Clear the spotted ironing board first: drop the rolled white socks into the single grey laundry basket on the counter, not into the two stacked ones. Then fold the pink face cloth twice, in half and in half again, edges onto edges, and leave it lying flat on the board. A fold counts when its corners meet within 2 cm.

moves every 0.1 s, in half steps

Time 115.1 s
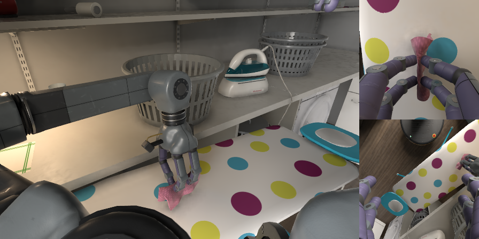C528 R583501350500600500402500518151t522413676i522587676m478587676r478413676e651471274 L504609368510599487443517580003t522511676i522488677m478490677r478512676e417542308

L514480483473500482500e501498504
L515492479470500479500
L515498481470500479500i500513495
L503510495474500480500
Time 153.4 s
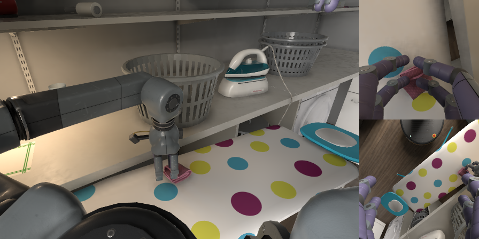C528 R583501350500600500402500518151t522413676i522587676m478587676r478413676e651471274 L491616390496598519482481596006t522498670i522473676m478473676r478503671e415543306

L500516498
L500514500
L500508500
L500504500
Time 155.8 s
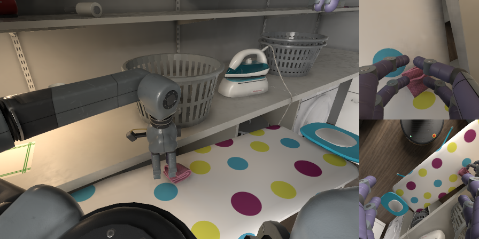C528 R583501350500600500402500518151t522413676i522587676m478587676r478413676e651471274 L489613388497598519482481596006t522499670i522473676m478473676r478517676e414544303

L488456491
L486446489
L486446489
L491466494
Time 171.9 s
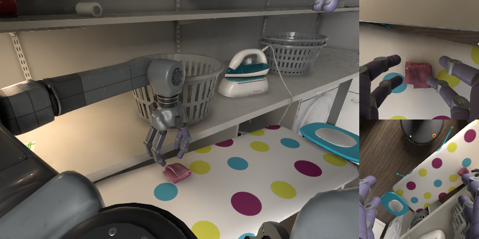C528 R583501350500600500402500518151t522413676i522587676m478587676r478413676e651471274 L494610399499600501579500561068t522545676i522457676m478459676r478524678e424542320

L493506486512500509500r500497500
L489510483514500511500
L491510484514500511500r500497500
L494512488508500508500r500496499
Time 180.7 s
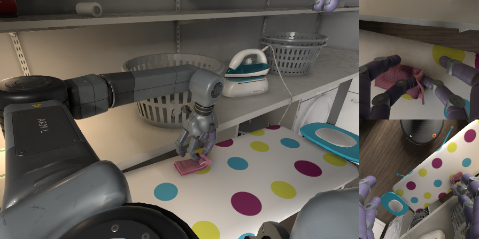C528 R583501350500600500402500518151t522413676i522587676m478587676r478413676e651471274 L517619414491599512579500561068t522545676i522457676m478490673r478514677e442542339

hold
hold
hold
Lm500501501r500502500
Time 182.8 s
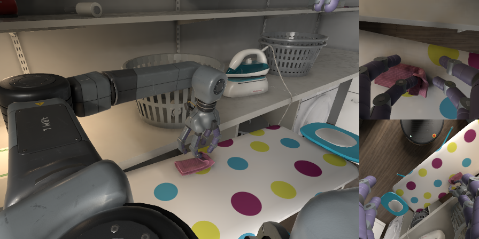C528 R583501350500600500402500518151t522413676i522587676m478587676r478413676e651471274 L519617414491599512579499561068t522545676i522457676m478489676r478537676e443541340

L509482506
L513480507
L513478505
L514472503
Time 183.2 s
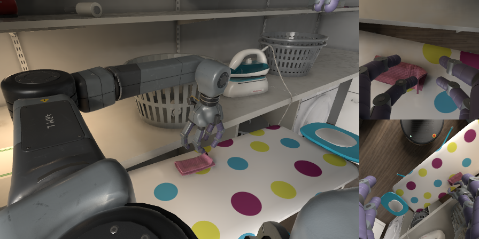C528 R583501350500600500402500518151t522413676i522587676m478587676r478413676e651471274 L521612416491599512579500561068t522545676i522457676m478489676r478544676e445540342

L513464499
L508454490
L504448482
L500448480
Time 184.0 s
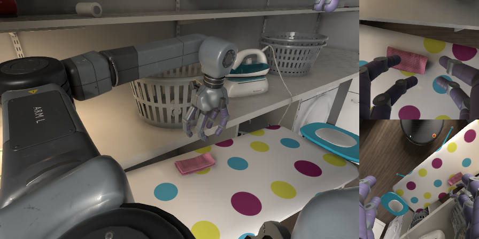C528 R583501350500600500402500518151t522413676i522587676m478587676r478413676e651470274 L523597411491599513579499561068t522545676i522457676m478489676r478544676e443535340

hold
L491500494496506499500t500496500i500504500m500483500r500496500
L483500486491512496500t500488500i500512500r500488500
L476502478488516491500t500488500r500488500
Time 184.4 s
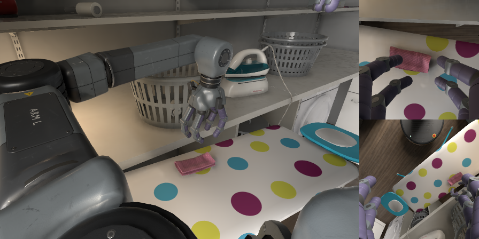C528 R584501350500600500402500518151t522413676i522587676m478587676r478413676e651471274 L521597410493599510582500558061t522541676i522461676m478478676r478541676e442535339

L470502477486518491500t500488500i500511500r500488500
L474502480488516491500t500493498i500511497m500509497r500488497
L483502486489512493500t500497500i500503500m500499500r500497500
L492502492495508497500t500492498i500511497m500510497r500488497
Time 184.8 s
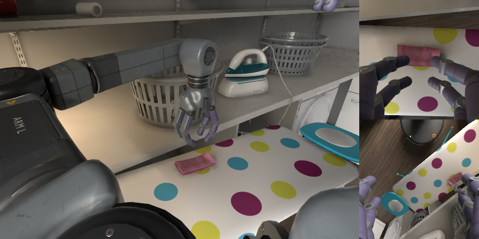C528 R583501350500600500402500518151t522413676i522587676m478587676r478413676e651471274 L516598405500600500588500547036t522529675i522473675m478476675r478528675e437537335

Lt500500501i500498502m500494502r500502501
hold
Li500494502
L500502502
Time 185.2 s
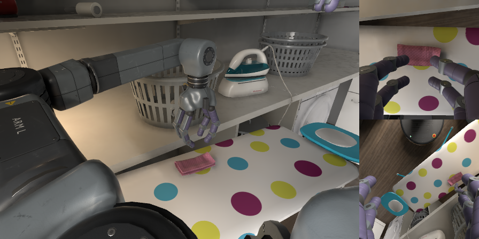C528 R583501350500600500402500518151t522413676i522587676m478587676r478413676e651471274 L516598405500600500589500546037t522528676i522472676m478472676r478528676e436538335

L498520500
L497542497500498500500
L494558499
L494564499
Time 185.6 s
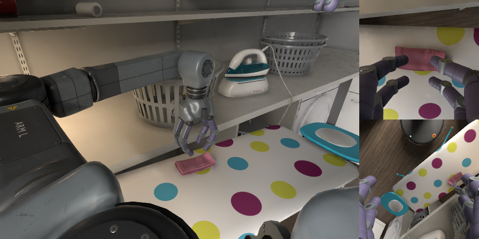C528 R583501350500600500402500518151t522413676i522587676m478587676r478413676e651471274 L515608405500600500588500547038t522529676i522471676m478472676r478529676e436540334

L495558497500498500500
L497546497
L500534498
L500528500
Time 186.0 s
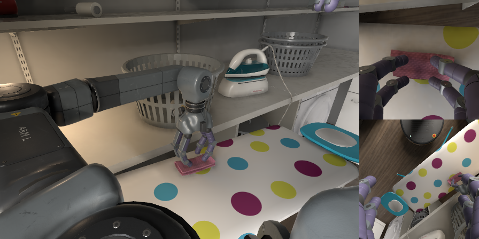C528 R583501350500600500402500518151t522413676i522587676m478587676r478413676e651471274 L514617404500600500588500548038t522529676i522471676m478472676r478529676e435543334

L500526500e502498500
L500524500e502500502
L500512500
hold
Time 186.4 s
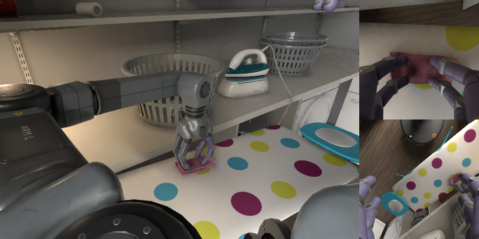C528 R583501350500600500402500518151t522413676i522587676m478587676r478413676e651470274 L514621404500600500588500548038t522528676i522471676m478472676r478528676e436544334

hold
hold
Lt500496500i500504500m500505500r500496500
Lt500495500i500505500
Lt500495500i500505500m500505500r500496500
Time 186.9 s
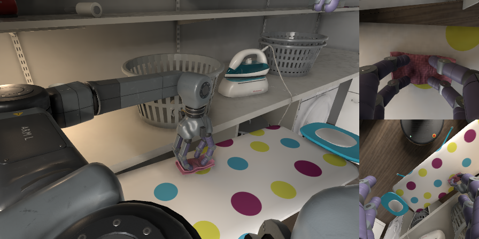C528 R583501350500600500402500518151t522413676i522587676m478587676r478413676e651470274 L514621404500600500588500548031t522525676i522475676m478475676r478526676e435544334

Lt500495500i500505500m500506500r500496500
Lt500495500i500505500m500505500r500496500
Lt500495500i500505500m500505500r500496500
Lt500495500i500505500m500506500r500496500
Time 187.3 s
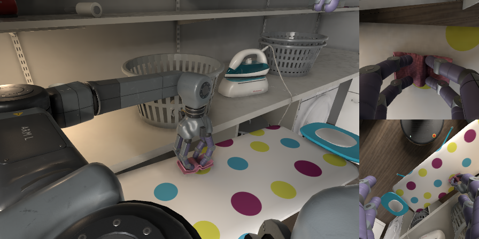C528 R583501350500600500402500518151t522413676i522587676m478587676r478413676e651470274 L514621404500600500588500548021t522519676i522480676m478480676r478522676e435544334

Lt500495500i500505500m500505500r500496500
Lt500495500i500505500m500505500r500496500
Lt500495500i500506500m500506500r500496501
Lt500494500i500506500r500496501
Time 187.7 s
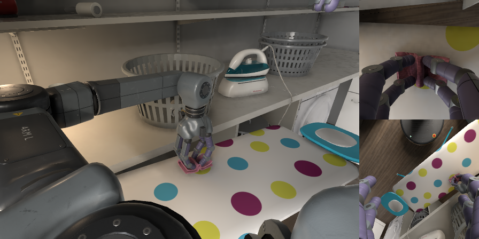C528 R583501350500600500402500518151t522413676i522587676m478587676r478413676e651470274 L514621404500600500588500548012t522514677i522484677m478486676r478518676e435544334

Lt500494499i500506499m500506499r500495500
Lt500493499i500507499m500506499r500494499
Lt500497499i500503499m500506499r500493499
Lt500498499m500506500
Lt500496499i500505498m500503499r500497499
Lt500494498i500509497m500507497r500493497
hold
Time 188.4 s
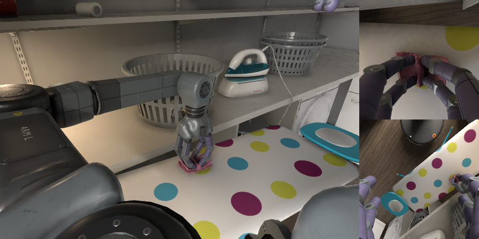C528 R583501350500600500402500518151t522413676i522587676m478587676r478413676e651470274 L514621404500600500588499548008t522512677i522484677m478488677r478516677e435544334

hold
hold
hold
hold
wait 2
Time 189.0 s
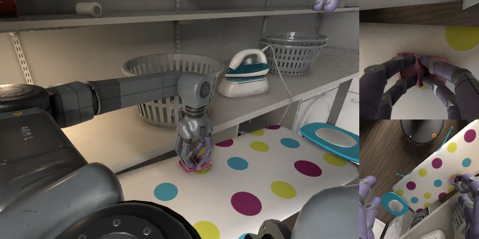C528 R583501350500600500402500518151t522413676i522587676m478587676r478413676e651470274 L515621404500600500588499548007t522512677i522485677m478489676r478516677e435544334

Lt500492497i500512496m500509496r500490496
L500500500498500502500t500491496i500512495m500510495r500489495
L500478500496500507500i500512495
L502454500493500513500m500510496r500489496
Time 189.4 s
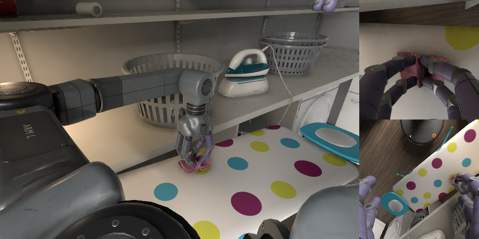C528 R583501350500600500402500518151t522413676i522587676m478587676r478413676e651470274 L514618404497600498588503548005t522511676i522486677m478489676r478515676e437543335

L502436500492500517500
L500434498490500518500
L493454494486500526500
L483476492483500531500
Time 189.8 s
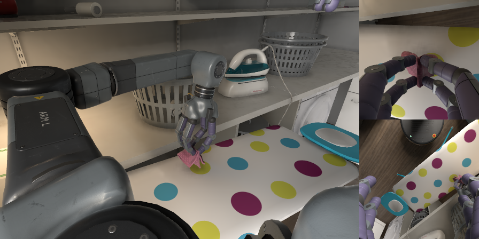C528 R583501350500600500402500518151t522413676i522587676m478587676r478413676e651470274 L513606403481598489586522547005t522510676i522486677m478489676r478515676e444538341

L477490491482500533500
L478498489482500533500e549472527
L486506491482500533500e559468530
L498508498483500531500e569474532
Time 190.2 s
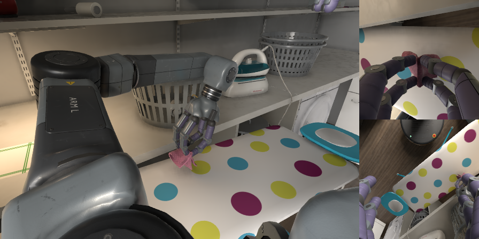C528 R583501350500600500402500518151t522413676i522587676m478587676r478413676e651471274 L508606401458588477577548542005t522510676i522486677m478489676r478514676e454533347

L525522510487502524500e582480535
L546532525493502515500e591484533
L557530531e584496527
L560522534502500502500
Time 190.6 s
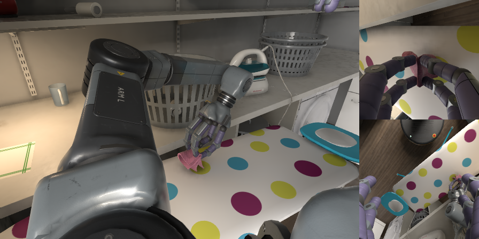C528 R584501350500600500402500518151t522413676i522587676m478587676r478413676e651471274 L516611405450582472572557539004t522510676i522486677m478489676r478514676e473530354

L557520531
L553522528
L550524525
L544524522
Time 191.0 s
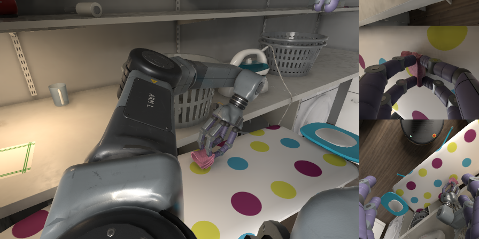C528 R583501350500600500402500518151t522413676i522587676m478587676r478413676e651470274 L529616412449582472572558539004t522510676i522486677m478489676r478514676e489535357

L535522518
L526516514
L513510507
hold
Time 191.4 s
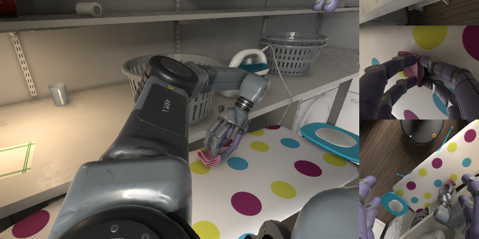C528 R584501350500600500402500518151t522413676i522587676m478587676r478413676e651470274 L534619415449582473572557539004t522510676i522486677m478489676r478514676e497539358

L500500500
hold
L500500500500500498500
L498498500504500491500
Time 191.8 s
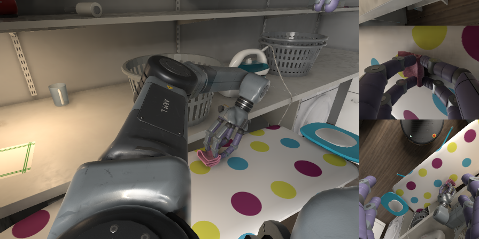C528 R584501350500600500402500518151t522413676i522587676m478587676r478413676e651471274 L534619415451583473573556539004t522510676i522486677m478489676r478514676e496539358

L496496499510500482500
L494494499514500474500
L493494496515500471500
L495494497515500471500
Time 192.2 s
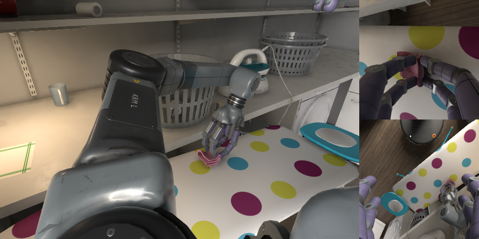C528 R583501350500600500402500518151t522413676i522587676m478587676r478413676e651471274 L533619415468593483582537544004t522510676i522487676m478490675r478515676e481536356

L497494497515500471500
L497496497512498474500
L497498497511498480500
L498498498507500489500
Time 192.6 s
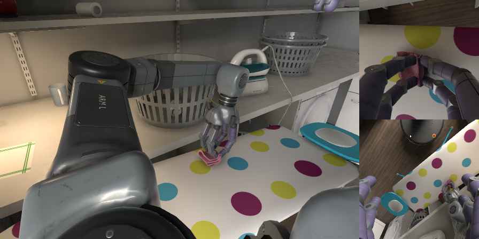C528 R583501350500600500402500518151t522413676i522587676m478587676r478413676e651471274 L533618415484598492586518547004t522510676i522487676m478491675r478515677e466535352

L500500500501500496500
L502500500
hold
hold
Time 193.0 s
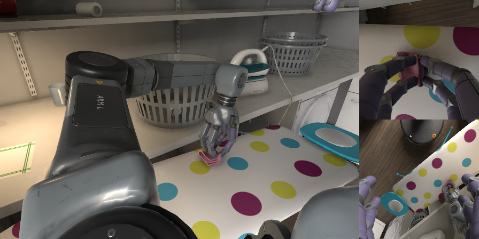C528 R584501350500600500402500518151t522413676i522587676m478587676r478413676e651471274 L534618415485598492587517547004t522510676i522487676m478491675r478515677e464535352

L498498498504500491500
L497496497510500484500
L492496498513500478500
L492496498514500474500
